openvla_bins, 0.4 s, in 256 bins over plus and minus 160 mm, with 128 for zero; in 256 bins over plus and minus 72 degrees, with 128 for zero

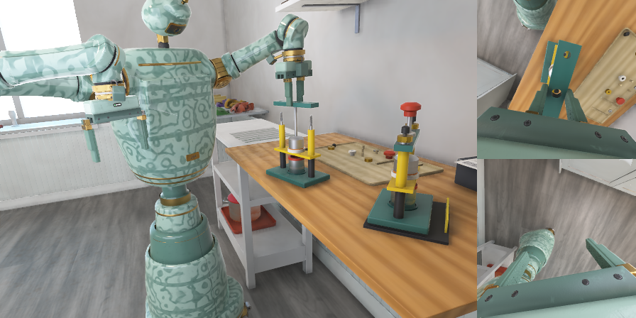R -276 -21 715, 8 96 28, -68 26 -68, 110. L 177 -180 955, 8 96 27, 83 -22 52, 34. Base. Camera 1241, -7 -96 -28

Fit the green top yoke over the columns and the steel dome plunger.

128 128 128 128 128 128 255 130 150 134 128 128 128 53 128 128 128
